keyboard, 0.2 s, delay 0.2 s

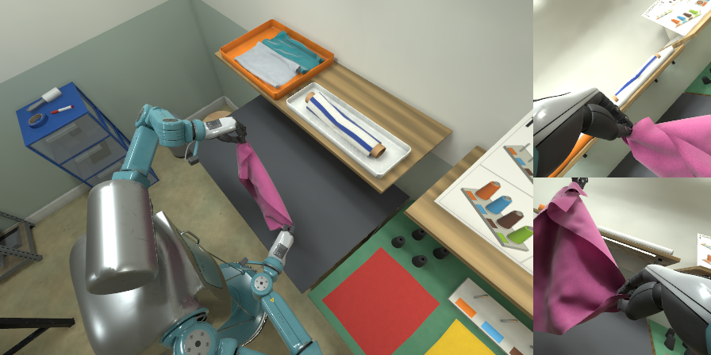R -48 871 283, 11 72 68, 60 -60 54, 0, tips 14 51 120, 22 53 124, 4 58 126. L -164 629 513, 38 91 18, -82 42 -39, 0, tips 12 -42 125, 22 -48 125, 3 -50 127. Base. Camera 1073, -11 86 50, 99 13 0

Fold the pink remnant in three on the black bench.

L> f1
